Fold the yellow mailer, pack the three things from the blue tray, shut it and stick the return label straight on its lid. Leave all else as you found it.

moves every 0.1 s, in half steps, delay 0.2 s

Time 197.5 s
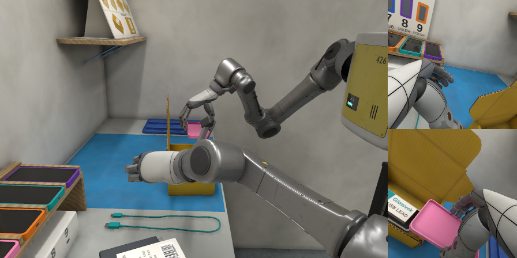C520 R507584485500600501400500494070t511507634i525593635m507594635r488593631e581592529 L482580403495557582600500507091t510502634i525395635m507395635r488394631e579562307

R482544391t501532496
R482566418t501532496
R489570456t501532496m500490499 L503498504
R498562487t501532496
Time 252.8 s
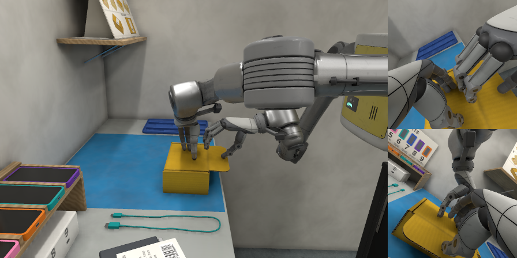C520 R521589451447585502415447503048t513519634i525583635m507583636r489583631e606611511 L503592455514599500513498401054t513484634i525415635m506414636r488414632e534514355

R500504500
hold
Lm500501499
R500504500
R497510501500500509500t500499501 L501502498m500501500
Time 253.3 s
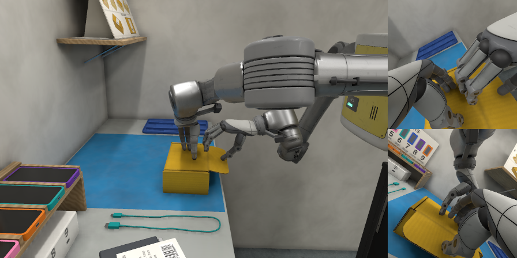C520 R521591451447585502415447503048t513519634i525583635m507583636r489583631e607611511 L503592455514599500513498401054t513484634i525415635m506413636r488414632e534514355

R497516501501500516500
R496516503502500519500t500498501
R495512502501500521500
R493510501501500516500
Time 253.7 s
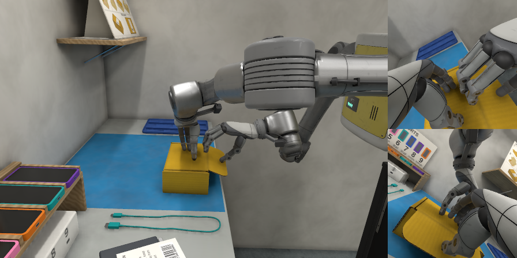C520 R521592451442581502419442503048t513519634i525583635m507583636r489583631e609611513 L503592455513599500513498401054t513484634i525415635m506414635r488414632e534514355

R493506501501500512500 L502500501
hold
Rt500500499 L503500499
R500502500501498503500
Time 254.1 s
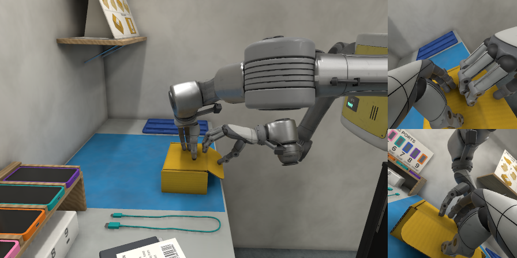C520 R519593451434575503425434503049t513518635i525583635m507583636r489583631e612611516 L503592455513599500513498401054t513484634i525415635m506414635r488414632e534514355

Re493496510
hold
hold
L491484500e497490510
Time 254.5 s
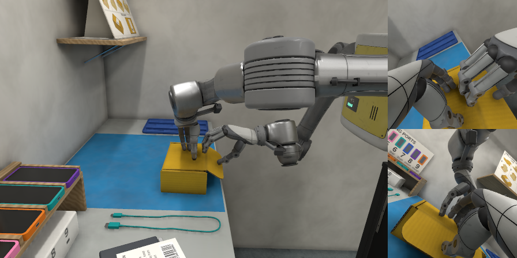C520 R519593451434575503425434502049t513518634i525583635m507583636r489583631e612611517 L503592455513599500513498401054t513484634i525415635m506414635r488414632e534514355

Rt500500501 L473470500500500504500
L436470501500500509500
L404484498500500513500
L392500496501500516500e492530541
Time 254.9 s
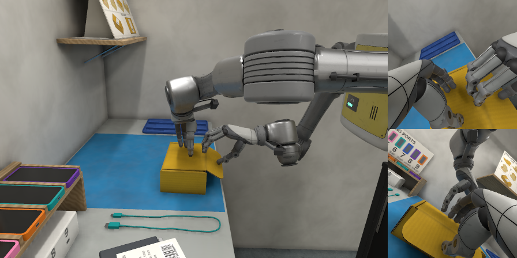C520 R519593451434575502425434502048t513519634i525583635m507583636r489583631e612611518 L499588455511599500513498401054t513484634i525415635m506414635r488414632e533512355

L395516493502500514500e493532548
Rt500498500 L437538495499500511500e498536535
Rt500497500 L483554498e500540518
L510546498500500504500e502528501
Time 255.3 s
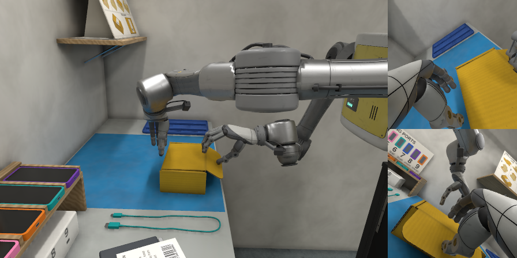C520 R519593451434575503425434502047t514520634i525583635m507583636r489583631e612610518 L476589454502600500513500401054t513484634i525415635m506414635r488414632e532517364

L517528498
Rt499496500 L513512498
hold
hold
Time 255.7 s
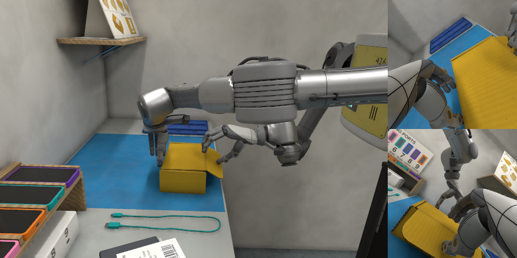C520 R519593451434575503425434502047t514520634i525583635m507583636r489583631e612611518 L477598454500600500512500401054t513484634i525415635m506414635r488414632e532523364

Lt500499500
Rt499495501
hold
R498504499499502502500
R498510499500504504500
R496512500501504507500t499495500
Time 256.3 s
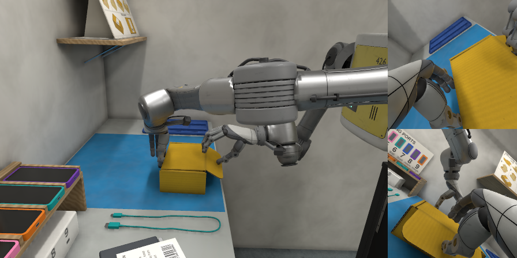C520 R519593451433575503425433502047t513520634i525583635m507583636r489583631e612611518 L477598453500600500512500401054t513484634i525415635m506414635r488414632e532523364

R493512501501502507500t499494500
R491508500502500510500
R488504501500500513500
R487498500501500512500
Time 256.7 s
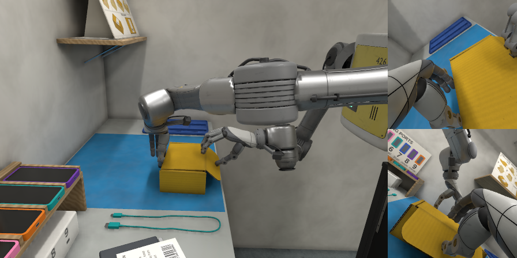C520 R518595452430572504428430503048t513519634i525583635m507583636r489583631e613611518 L477598453500600500512500401053t513484634i525415635m506414635r488414632e532523364

R487490500501500507500
R486478502499500502500
R486468502499500497500t501504500 L504498500
R491472500500500496500t501506500
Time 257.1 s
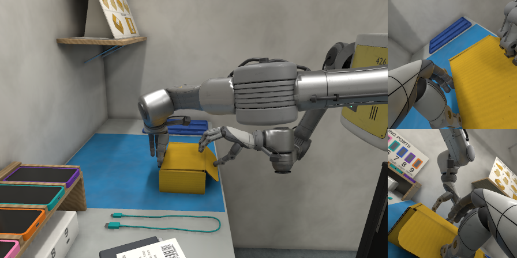C520 R516593452427568504432427503056t512511634i525583635m507583636r489583631e612611518 L477599453500600500512500401053t513484634i525415635m506414635r488414632e532523364

R496484498t501507500
Rt501506500
Rt501505500
hold
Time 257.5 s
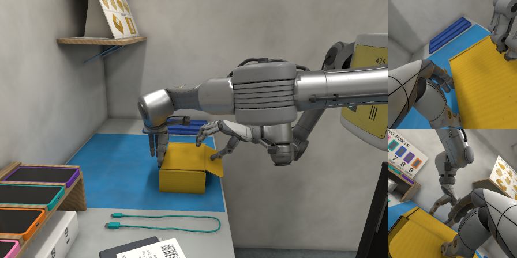C520 R514589452429570504430429503050t513517634i525583635m507583636r489583631e608610516 L477598453500600500512500401054t513484634i525415635m506414635r488414632e532523364

R502500501
Rr500501500e494496508
R509498500t499495500i499504500m500504500r500504500
R515496501500498500500t498490500i499507500m500508500r500508500
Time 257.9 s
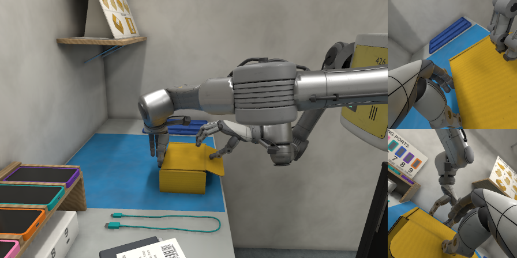C520 R514589452428570504430428504046t514521634i525583635m507583636r489583631e608610516 L477598453500600500512500401054t513484634i525415635m506414635r488414632e532523364

R521498499t498487500i500508500m500508500r500508500
R523500499t498488499
R522502498
R519504498t499495499
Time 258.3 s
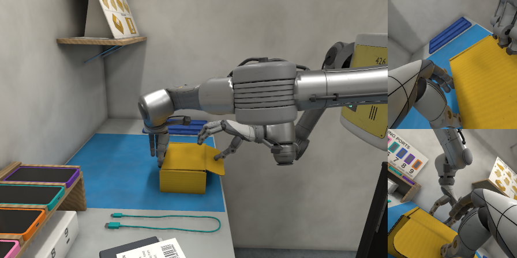C520 R517589452428570503430428503064t512511634i525591635m507591636r489592631e610610518 L477598453500600500512500401054t513484634i525415635m506414635r488414632e532523364

R514502498
R507502499t500499500
R500508500t500501501
R493514501
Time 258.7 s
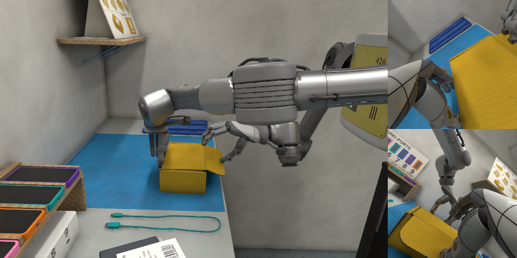C520 R520589452428570503430428503070t511505633i525592635m507592636r489593631e613611517 L477598453500600500512500401054t513484634i525415635m506414635r488414632e532523364

R487516500t500502501
R482516500t501503500e486494509
R481512502t501504500e484494510
R479508501t501505500
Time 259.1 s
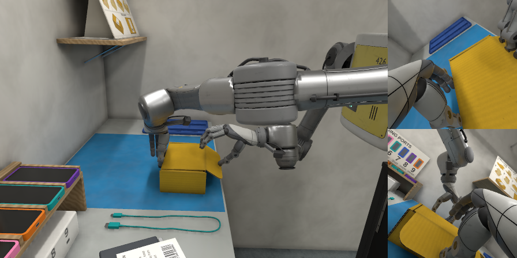C520 R518592452429570503430429503071t511505634i525592635m507592636r489593631e613611518 L477598453500600500512500401054t513484634i525415635m506414635r488414632e532523364

R481504502t501506500
R482500500t501507500
R484496501501500503500t501508500
R487492500t502510500
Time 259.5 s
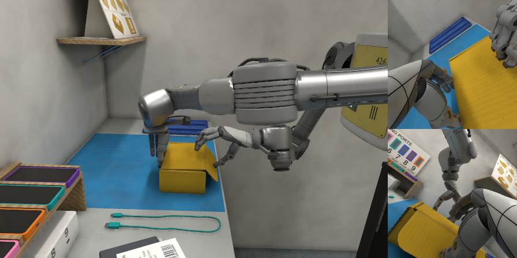C520 R514594452429570503430429503071t511505634i525592635m507592636r489593631e610610519 L477598453500600500512500401054t513484634i525415635m506414635r488414632e532523364

R488488501t502511500
R491488500t502512500
R493490501t502513501
Rt502513501
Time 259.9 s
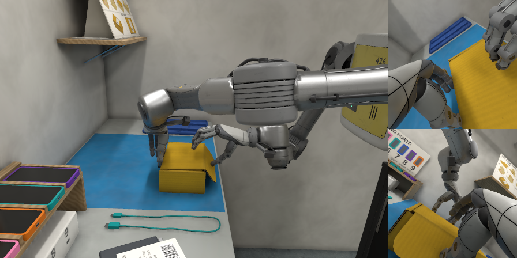C520 R512592452429571503429429503071t511505633i525592635m507592636r489593631e608610518 L477598453500600500512500401054t513484634i524415635m506414635r488414632e532523364

Rt502513500 Li501499501
Rt502513500
R498500499t502511500i500502500m500502500r500502500
R511500501499498502500t501506501i500505500m500505500r500505500 Li501500500
R525500499500498500500t500503501i500507500m500507500r500507500
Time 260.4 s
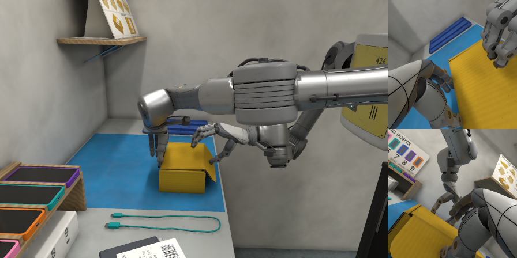C520 R512592452429571503429429503067t512509634i525592635m507592636r489593631e607609518 L477598453500600500512500401054t513484634i524414636m506414635r488414632e532523364

R527486500500498496500t500499500e502500501
R519466498500500491500t499494500e481498488
R503444499499500484500t499493500e455494465
R489430499499500477500t499493500e428488447
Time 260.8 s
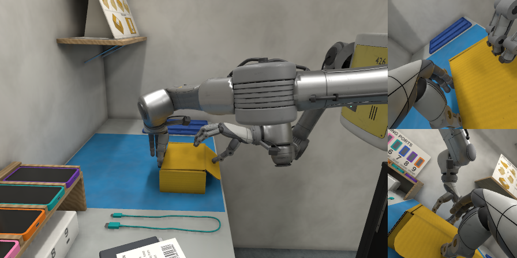C520 R515591452431572502428431502069t512513635i525599635m507599636r489599631e609610518 L477598454500600500512500401054t513484634i525414636m506414635r488414632e532523364

R479424498500500470500t499494499e400474441 Li501501499
R470422498500500469500t499495499e374450452
R464424499501500471500t500497499e373438459
R465430502500500473500t500499500e394440452
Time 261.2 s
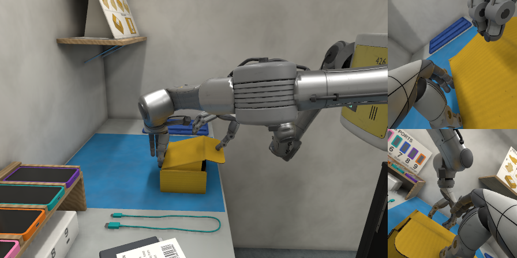C520 R514578452444583501417444503078t511505634i525599635m507599635r489600631e595607509 L477598454500600500512500401054t513484634i525414636m506414635r488414632e532523364

R496448500500500478500e434458454 Li499500500
R535470498500500482500
R546494499501502489500
R534512500501502494500
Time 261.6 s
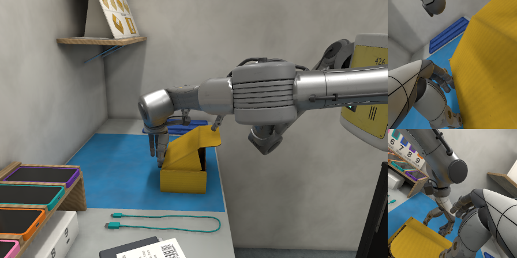C520 R508565452462593501408462502081t511503634i525599635m507599635r489600631e573596499 L477599453500600500512500401053t513484634i526415635m506414635r488414632e532523364

R518516500
hold
hold
hold
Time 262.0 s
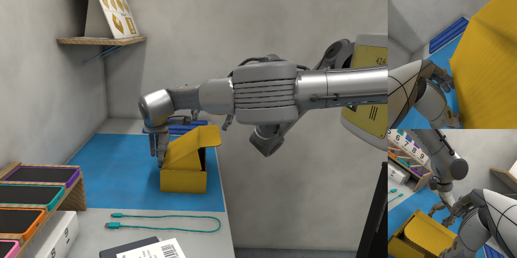C520 R516566452467595502406467503081t511503634i525599635m507599635r489600631e575597496 L477598453500600500512500401053t513484634i525415635m506414635r488414632e532523364

R504518500
R505534498
R502528501
R497514501
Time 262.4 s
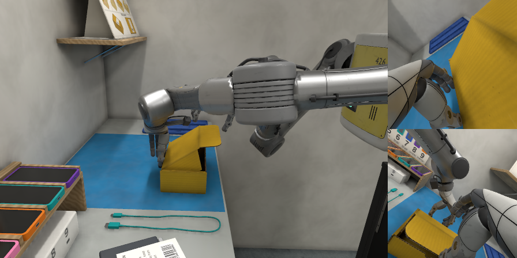C520 R516567452467595502405467502081t511503634i525599635m507599635r489600631e576598497 L477598453500600500512500401053t513484634i525415635m506414635r488414632e532523364

R493506501
R491502500
R496504500500500504500
R497510501500500509500
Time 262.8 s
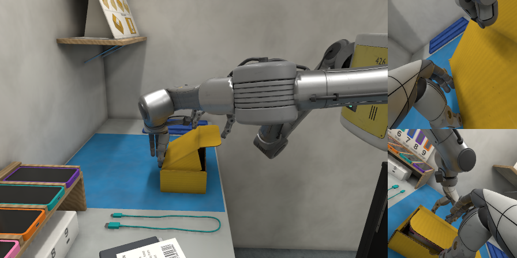C520 R515572452468595502405468503081t511503634i525599635m507599635r489600631e579600499 L477598453500600500512500401053t513484634i525415635m506414635r488414632e532523364

R497518501499500511500
R497524501500500513500
R493524501500500513500e526510536
R491522500500500513500
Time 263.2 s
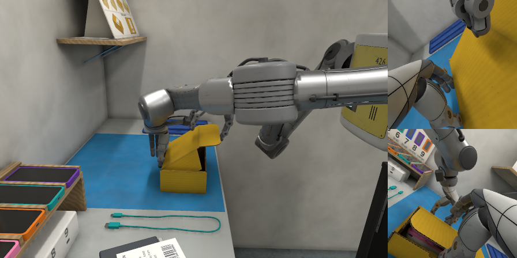C520 R513574452463593502407463503081t511502634i525599635m507599635r489600631e582601502 L477598453500600500512500401053t513484634i525415635m506414635r488414632e532523364

R487520500499500515500 Lt500501500
R484520501500500513500
R482516500500500513500
R484516501501500512500
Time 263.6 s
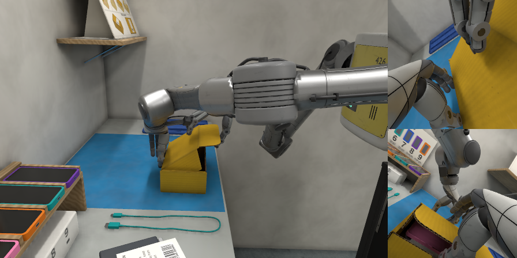C520 R510579452454589502412453503081t511502634i525599635m507599635r489600631e588604508 L477599453500600500512500401053t513484634i525415635m506414635r488414632e532523364

R484514501
R482514500
R487508500t500502500 Li500500501
hold
